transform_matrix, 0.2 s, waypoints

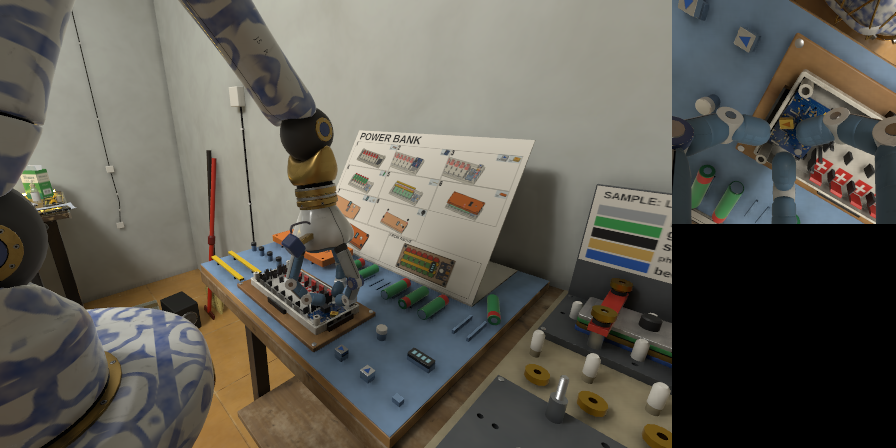R 412 21 907, 4 -21 -98, -15 97 -21, 22, tips 0 -20 132, 16 9 132, -16 9 132. Base. Camera 197 -349 1184, 48 81 -33, 86 -51 -1
matrix: -0.987 -0.155 0.036 0.412 -0.159 0.965 -0.208 0.021 -0.003 -0.211 -0.977 0.907; gripper: 0.022; thumb: 0.000 -0.020 0.132; index: 0.016 0.009 0.132; middle: -0.016 0.009 0.132
base: 0.000 0.000 0.000

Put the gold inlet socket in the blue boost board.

matrix: -0.987 -0.157 0.025 0.411 -0.159 0.974 -0.163 0.022 0.001 -0.165 -0.986 0.940; gripper: 0.031; thumb: 0.000 -0.026 0.132; index: 0.023 0.013 0.133; middle: -0.023 0.013 0.132
